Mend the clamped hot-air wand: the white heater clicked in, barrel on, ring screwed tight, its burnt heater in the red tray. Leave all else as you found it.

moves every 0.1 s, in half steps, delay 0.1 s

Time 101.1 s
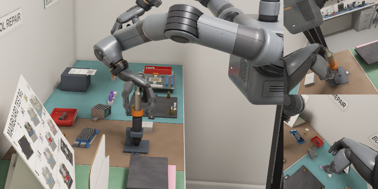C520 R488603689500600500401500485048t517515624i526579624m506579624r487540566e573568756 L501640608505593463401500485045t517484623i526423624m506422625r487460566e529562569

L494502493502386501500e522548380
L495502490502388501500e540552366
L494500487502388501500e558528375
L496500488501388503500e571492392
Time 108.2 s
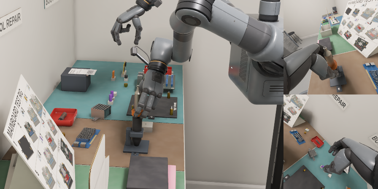C520 R488602689500600500401500485048t517515624i526579624m506579624r487540566e573568756 L501640607463593495488500599053t519487624i527417625m506419625r487459561e535548564

Li501494500m500493500r500500504
Lr500500503
hold
L500498500m500501500
L502490501500496500500
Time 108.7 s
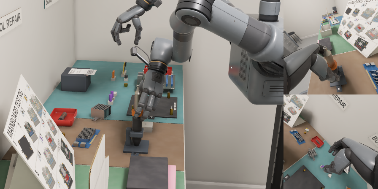C520 R488602689500600500401500485048t517515624i526579624m506579624r487540566e573568756 L501640607463593495488500599074t517498624i528408625m506408624r487460566e535548564

L503478503500488500500
L505462508500478500500e508482512
L508446512500470500500
L508432514500464500500
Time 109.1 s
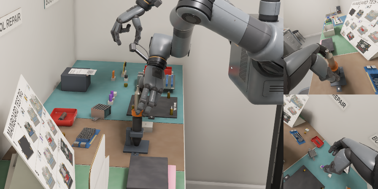C520 R488602689500600500401500485048t517515624i526579624m506579624r487540566e573568756 L502635608463593492479500598073t517498624i528408625m506409624r487460566e536546565

L508424514500458500500
L510420514500454500500e513472522
L511418515501454498500e524458533
L510420514501456498500e528456534
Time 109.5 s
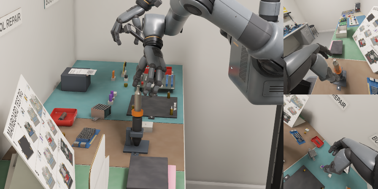C520 R488602689500600500401500485048t517515624i526579624m506579624r487540566e573568756 L504619611467593482450500587073t517498624i528408625m506409624r487460566e539541568

L510428514500460500500e522470527
L507448509500472500500e511484515
L501478503500488500500
L499496497
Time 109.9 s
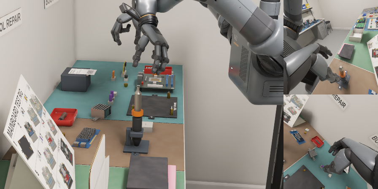C520 R488602689500600500401500485048t517515624i526579624m506579624r487540566e573568756 L506604613474593473428499569073t517498624i528408625m506409624r487460566e544534574

hold
hold
hold
hold
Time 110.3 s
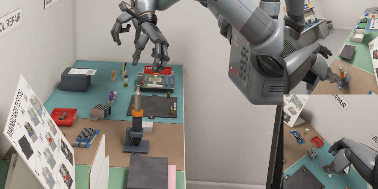C520 R488602689500600500401500485048t517515624i526579624m506579624r487540566e573568756 L506603613474593473427499568073t517498624i528408625m506409624r487460566e544534574

hold
hold
hold
hold
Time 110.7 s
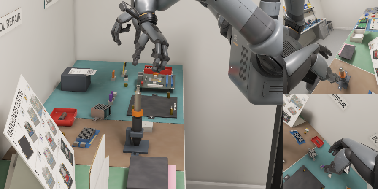C520 R488602689500600500401500485048t517515624i526579624m506579624r487540566e573568756 L506603613474593473427500569073t517498624i528408625m506409624r487460566e544534574

hold
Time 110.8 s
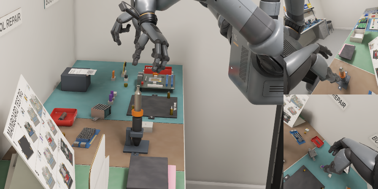C520 R488602689500600500401500485048t517515624i526579624m506579624r487540566e573568756 L506603613474593473427500569073t517498624i528408625m506409624r487460566e544534574

L500500500
done
